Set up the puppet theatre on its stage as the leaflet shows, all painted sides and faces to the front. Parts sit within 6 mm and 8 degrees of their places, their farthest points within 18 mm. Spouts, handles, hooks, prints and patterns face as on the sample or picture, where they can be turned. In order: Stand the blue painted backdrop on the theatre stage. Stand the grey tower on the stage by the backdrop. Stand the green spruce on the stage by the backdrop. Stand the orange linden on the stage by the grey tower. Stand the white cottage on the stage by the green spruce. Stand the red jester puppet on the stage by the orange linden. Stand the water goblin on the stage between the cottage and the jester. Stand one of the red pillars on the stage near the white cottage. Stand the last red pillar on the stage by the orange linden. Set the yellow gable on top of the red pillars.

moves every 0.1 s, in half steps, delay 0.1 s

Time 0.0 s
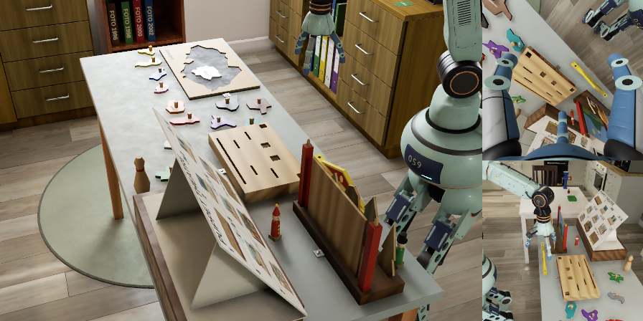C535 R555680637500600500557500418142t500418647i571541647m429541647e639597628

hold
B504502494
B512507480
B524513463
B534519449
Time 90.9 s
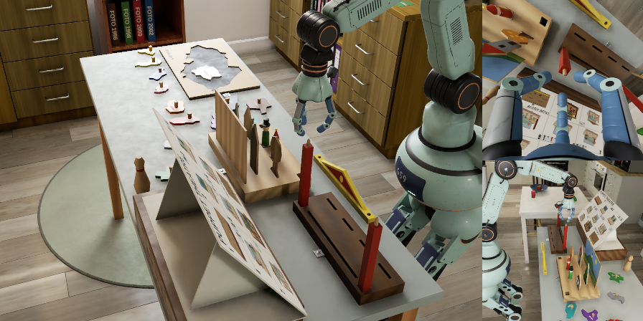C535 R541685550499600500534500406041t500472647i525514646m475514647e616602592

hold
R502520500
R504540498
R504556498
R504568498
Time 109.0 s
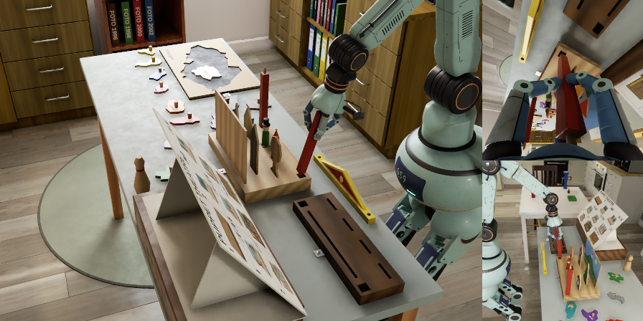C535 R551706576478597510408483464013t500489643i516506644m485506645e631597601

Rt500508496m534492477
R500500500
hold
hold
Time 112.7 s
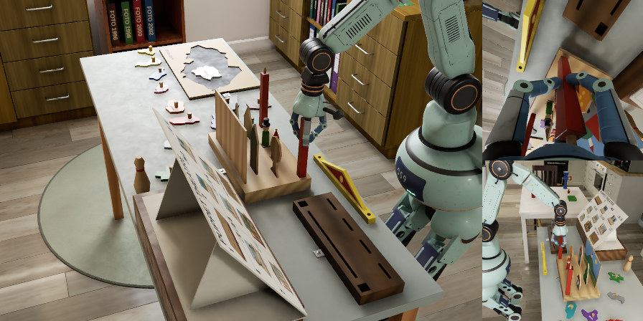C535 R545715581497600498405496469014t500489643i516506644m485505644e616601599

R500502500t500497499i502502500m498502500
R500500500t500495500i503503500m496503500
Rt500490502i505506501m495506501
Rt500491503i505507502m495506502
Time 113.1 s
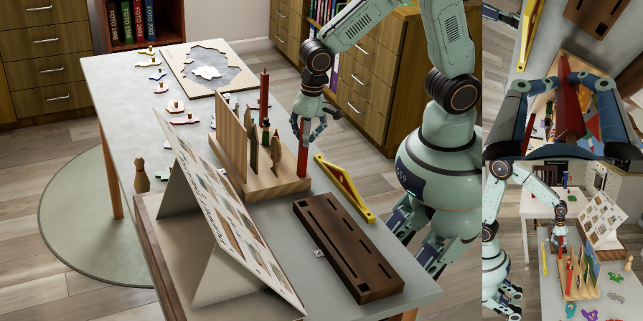C535 R545715581497600498405497469020t500485643i519507645m482507645e616601599

Rt500493502i502504501
Rt500496501i500501501
R500496500
R500480500
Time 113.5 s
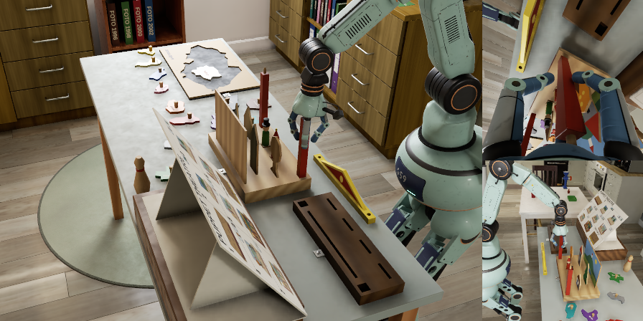C535 R545715581497600498405497469035t500475646i522513646m478512646e616601599

R500458500
R500430500
R502412500i500501500
R502400500
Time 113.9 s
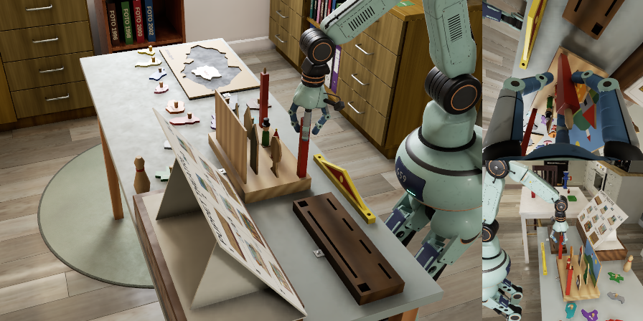C535 R545706581497600498405496469035t500475646i522512646m478512646e621599600

R502400500500504500500t500497500i503502500m498502500
R508410499500520498500t500497501
R516428498498538498500i502501500
R525460497498552498500
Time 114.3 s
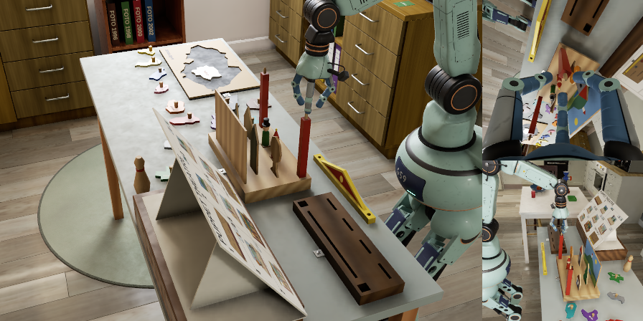C535 R546684581497600498403496475039t500473646i524514646m476514646e629597603

R528488497498560498500
R529506495498564498500
R529514495498564498500
R531520495500564498500
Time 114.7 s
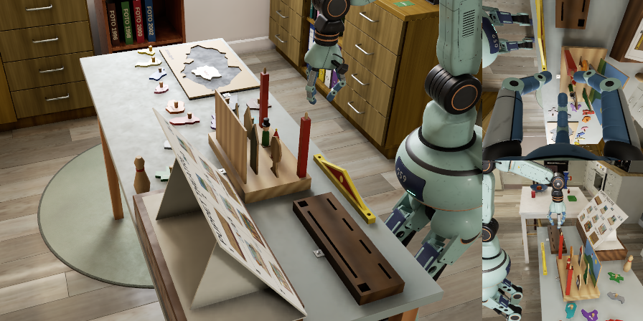C535 R551680580497600498402498518041t500472647i524514647m476514646e635596604

R531524495500564498500
R529528495498566498500
R529530495498566498500
R529534495500564498500
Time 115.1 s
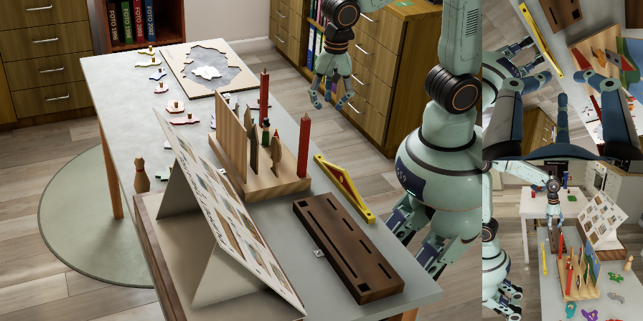C535 R558685579498600499422499563041t500472647i524514647m476514646e638595605

R531540495500564498500
R531546495498564500500
R529556495498564500500
R529570495500564498500
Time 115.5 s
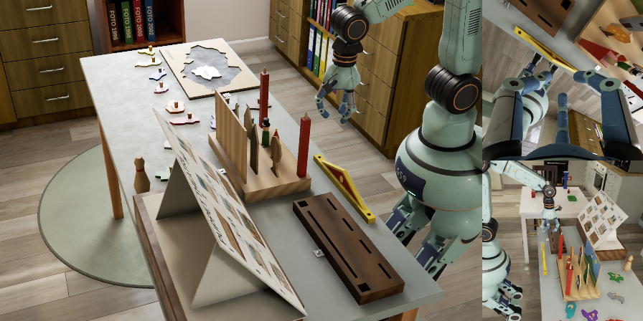C535 R565695578499600499466500594041t500472647i524514647m476514646e640595606

R527584495500562498500
R523592497500550500500
R516596498500538500500
R510590499500524500500
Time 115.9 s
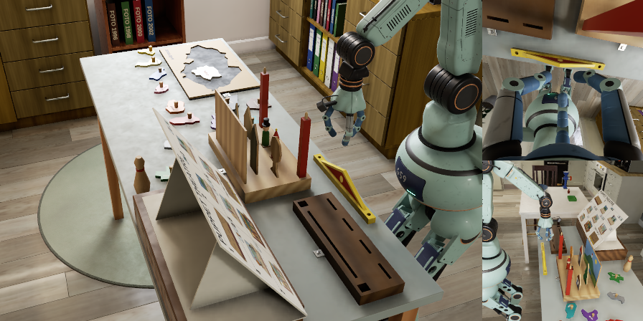C535 R570711577500600500504500600041t500472647i524514647m476514646e635596604

R506574499500512500500
R504554498500506500500
R502536500
R500516500
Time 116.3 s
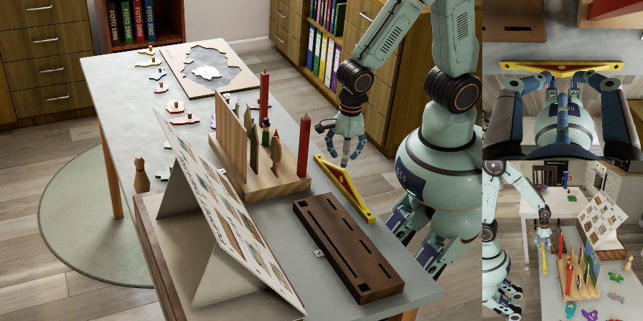C535 R572728577500600500517500599041t500472647i524514647m476514646e624598599

hold
hold
hold
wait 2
R500516500
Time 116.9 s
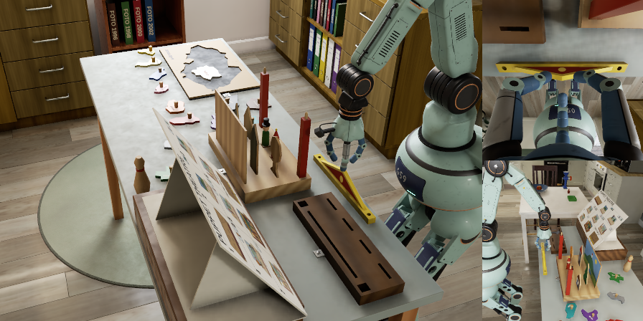C535 R572730577500600500517500599041t500472647i524514647m476514646e623599598

R502534500498500500500t500506500i496497500m504498500
R502544500
R502546500t500506500i496497500m504498500
R504540500t500506500i496498500m504497500
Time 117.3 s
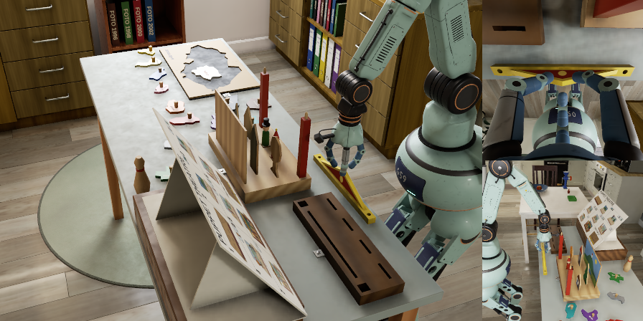C535 R573737577500600500516500599032t500477647i521512647m479513647e616602595

R504528500t500506500i496498500m504497500
R502514500t500506500i496498500m504497500
R502504500t500506500i496498500m504498500
Rt500506500i496498500m504498500
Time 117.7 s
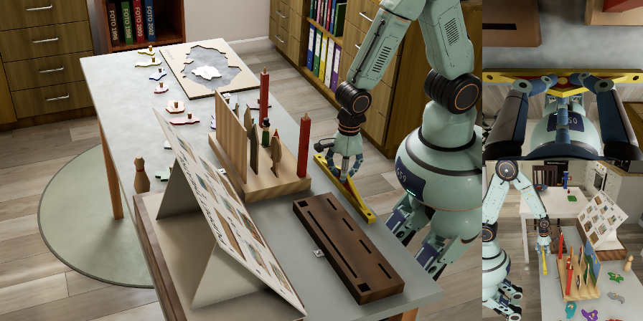C535 R573742577500600499517500599022t500483647i518510647m482510647e613603594

Rt500506499i496498500m505498500
Rt500507499i496497500m500500499
Rt500502499i495497500m500500499
Ri495497500m500499499
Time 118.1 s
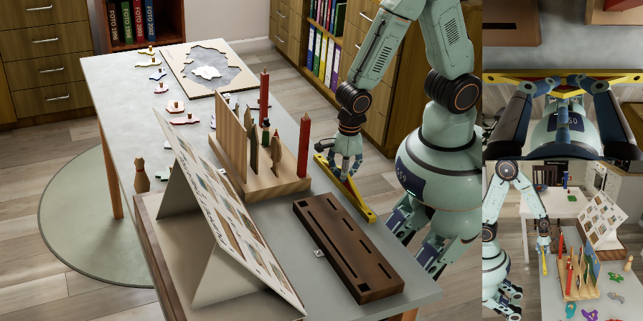C535 R573742577500600499517501599014t500488647i513508647m484510648e613603594

Ri495497500
Ri495497500
Ri494497500
Rt500502499i497499498m504498498
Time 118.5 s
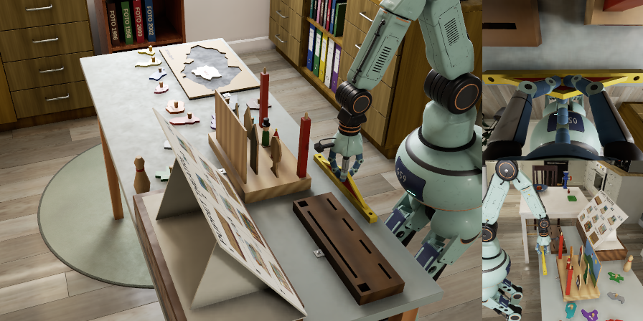C535 R573742577500600499517501599011t500489647i509504647m483510647e613603594

Rt500506497i493497495m508495496
Rt500508496i490496493m511494495
Ri491496494
hold
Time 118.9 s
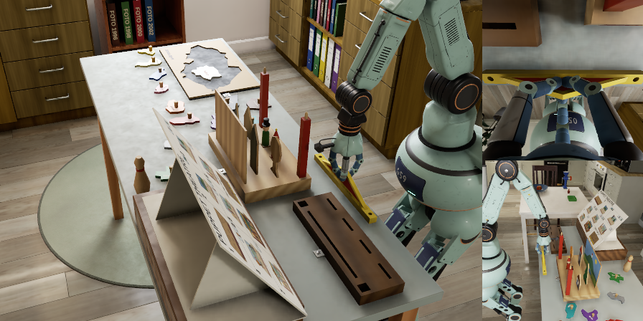C535 R573742577500600499517501599007t500491646i506502646m483510647e613603594

hold
R500478502
R500454504500494502500
R500428514500476502500
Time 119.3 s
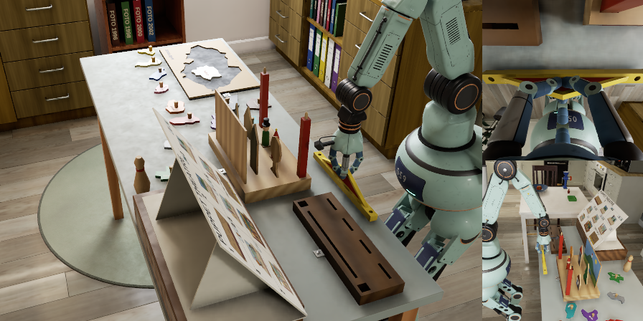C535 R573737577500600499515501599007t500491645i506502646m483510647e617601596

R501410526500456500500
R500408534500444500500
R498416536502436500500m510494495
R494426536502434498500
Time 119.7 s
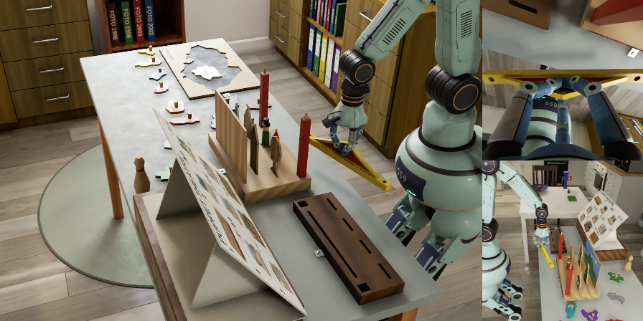C535 R573720583499600499482501598007t500491645i506502646m483510647e631596602

R490430535502434498500
R486434535502432500500
R484436534502432500500
R484440532502434500500i492497496
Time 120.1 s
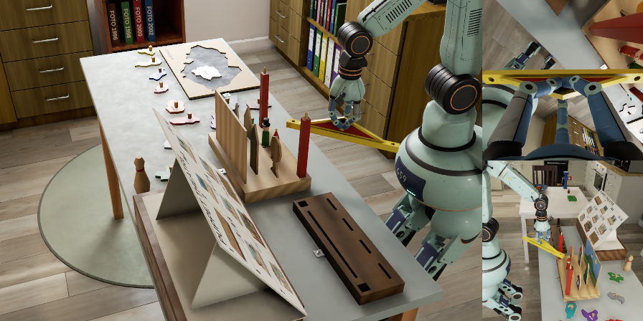C535 R570703591499600499432500573007t500491645i506502646m483510647e644594606

R480440532502432500500
R477444530502432500500
R475446529502434500500
R471446529502434500500
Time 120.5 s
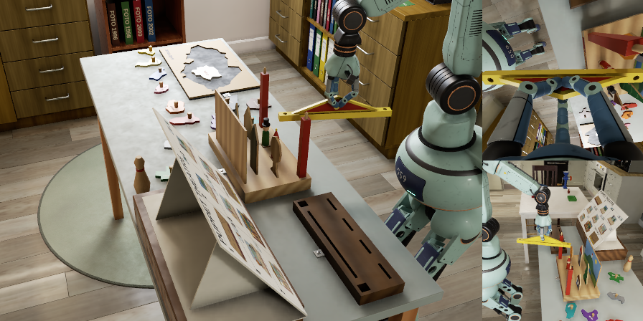C535 R566692597499600499407499536007t500491645i506502646m483510647e646594606

R469444529502432500500
R465446526502432498500
R463450524502432498500
R459452524502432500500
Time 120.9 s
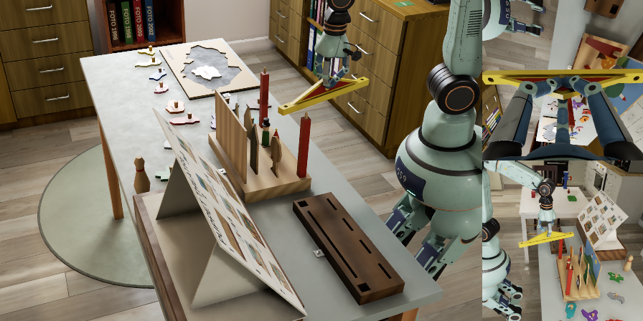C535 R559680603500600499401499486007t500491645i506502646m483510647e645594605

R457452523502432502500
R455454523502432500500
R453458523502434500500
R447464520502432500500
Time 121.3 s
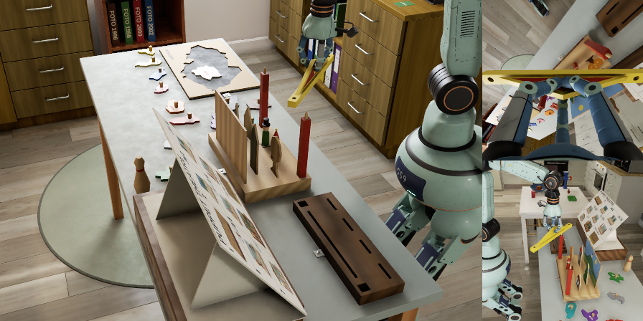C535 R550670609499600500420499440007t500491645i506502646m483510647e638595605

R446468518502432502500
R444478518502434502500
R446492516502436500500
R452518513502446500500
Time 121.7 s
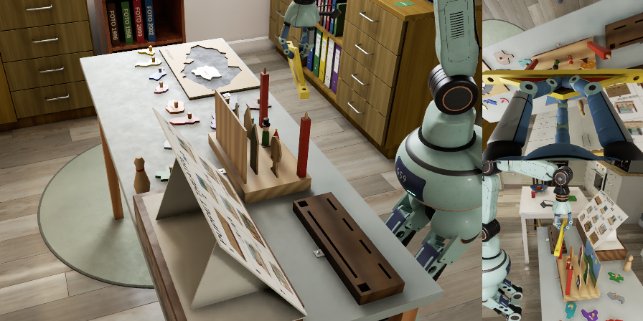C535 R536664613499600500465500406007t500491645i506502646m483510647e624598606

R463540510502462500500
R479542506500480502500
R494532501500494502500
R502516500
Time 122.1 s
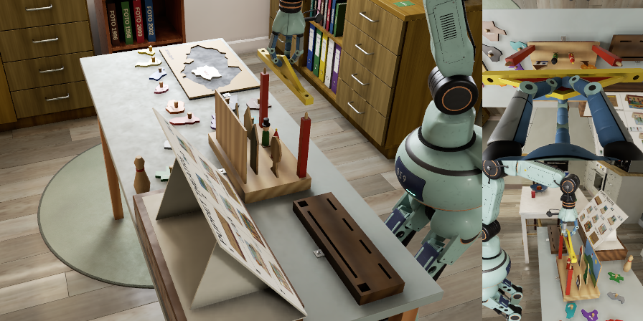C535 R531672615498600500483500401007t500491645i506502646m483510647e619600607

hold
R500500500
hold
Rm510493495
hold
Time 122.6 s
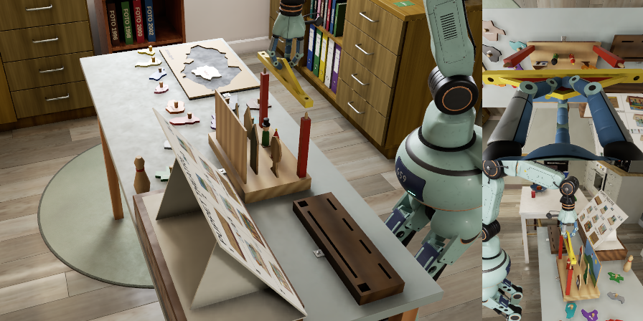C535 R531673614498600500483500402007t500491645i506502646m483510647e619600607

hold
hold
R506512503498500502500
R510524503496502504500
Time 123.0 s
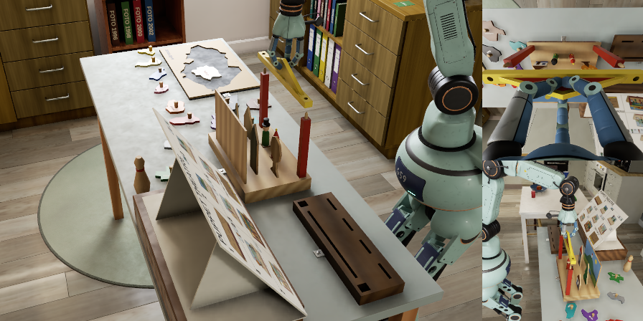C535 R531673614498600500483500402007t500491645i506502646m483509647e619600607

R510524503
R504520500
R500516500
R500514500
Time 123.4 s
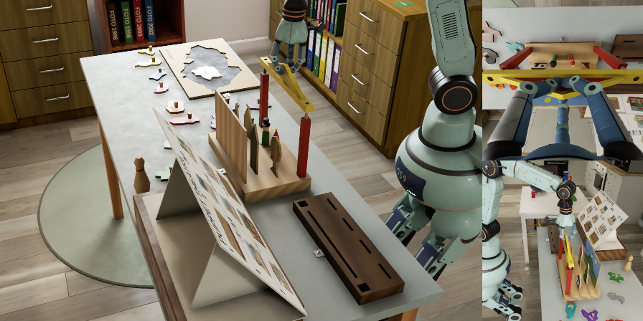C535 R532679615496600498482498402007t500491645i506502646m483509647e620599607

R500512500
R500512500
R500516500
R500518500
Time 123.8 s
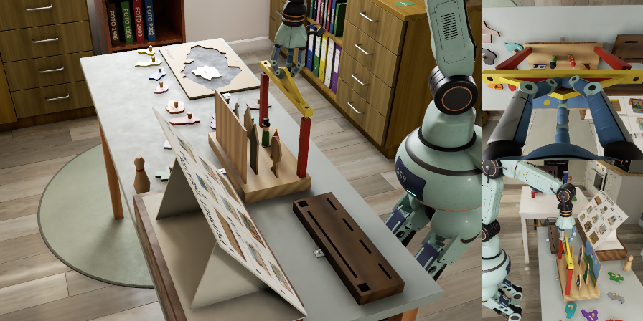C535 R532681615496600499482498402007t500491645i506502646m483509647e620599607

R500518498
R500516498m511494495
R500510500
Ri492498496
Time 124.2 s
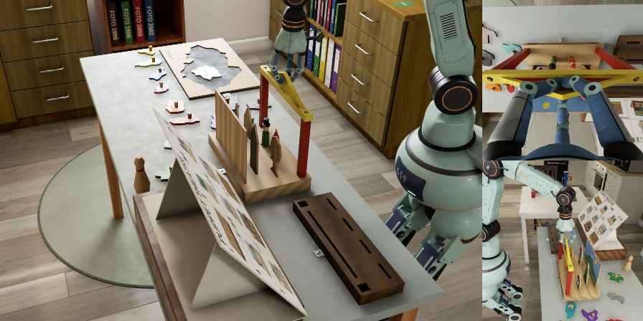C535 R532685615496600499482498402007t500491645i506502646m483509646e619600607

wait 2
Rt500503499i496499498m505497498
R500502500t500499500i500499500m501500500
Rt500498500i502501500m498501500
Rt500496500i504502500m497502500
R500500500t500488500i512508500m491505499
Rt500484500i515510500m489506499
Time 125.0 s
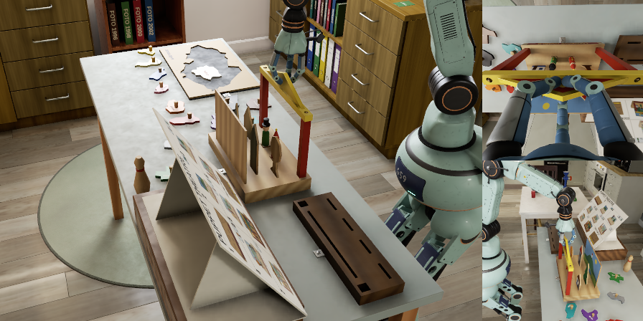C535 R532685615496600498482498402017t500486646i511504646m479512647e619600607

R498498500t500489501i512508501m494503500
Ri506505501m501500501
R498500500m505498501
R498500500
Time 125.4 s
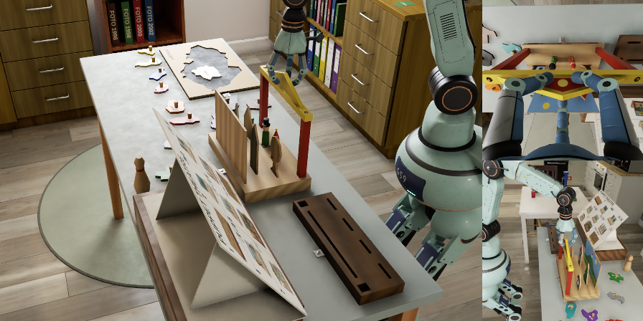C535 R532685615496600499482498402037t500475647i522512647m475514647e619600607

hold
hold
R500480500t500494500i505503500m496502500
R502458500t500485500i514508500m487507500
R506434501t500486500
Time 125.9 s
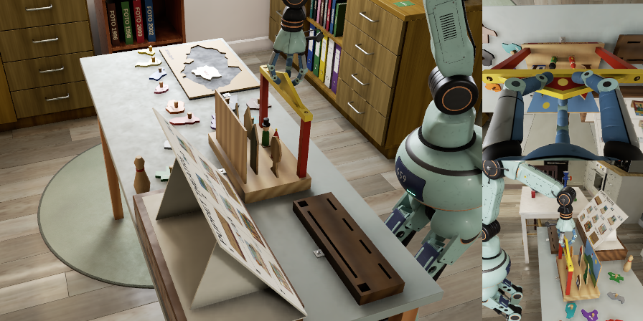C535 R532683615496600499482498402037t500473647i523513647m477513647e619600607

R514420504i509505500
R539426514500500498500
R564440523500500496500
R572460526503500494500
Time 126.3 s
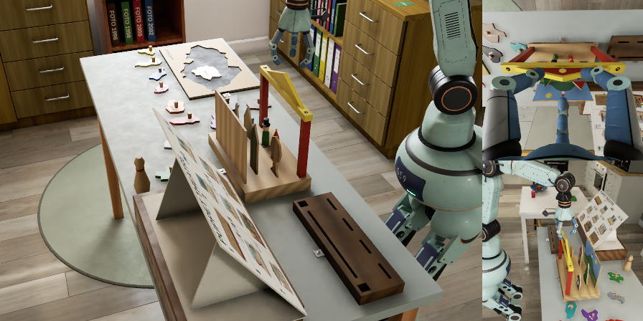C535 R538666617497600499482498402065t500460647i535520647m465520647e628597607

R568476524
R552486520
R537492514500500496500
R521496506
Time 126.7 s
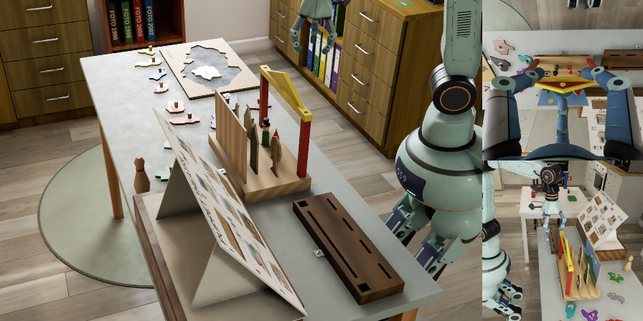C535 R550661621498600500482499402065t500459647i535520647m465520647e637595605

R508498503
hold
hold
R500500500
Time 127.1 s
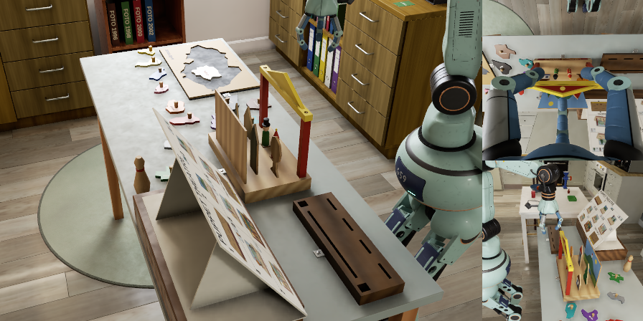C535 R553661622500600500482500402065t500459647i535520647m465520647e639595605

hold
hold
hold
hold
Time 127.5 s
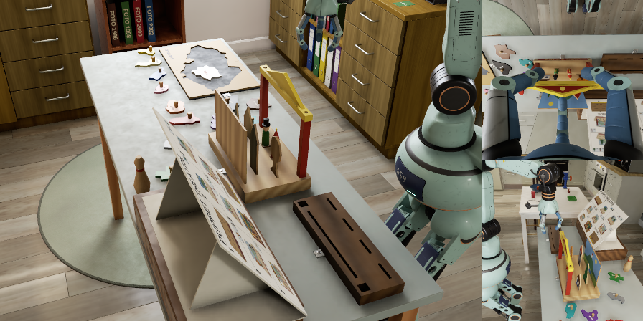C535 R553661622500600500482500402065t500459647i535520647m465520647e639595605

hold
hold
hold
hold
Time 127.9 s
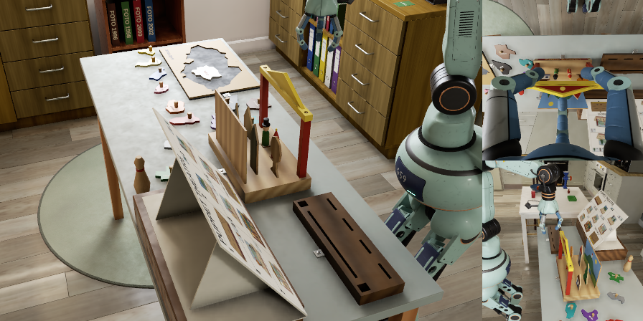C535 R553661622500600500482500402065t500459647i535520647m465520647e639595605

done
